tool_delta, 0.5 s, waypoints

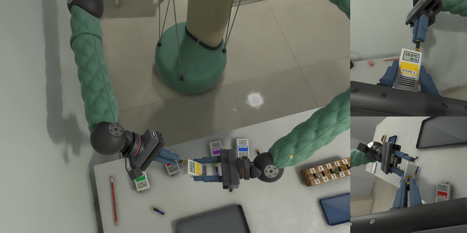R -2 716 110, 79 59 -17, -55 57 -60, 7. L 71 760 84, -99 17 -2, 2 24 97, 44. Camera 923, 0 95 32, 100 0 0

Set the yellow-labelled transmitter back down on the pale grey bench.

R501500497500500500515 L500500498501500500490
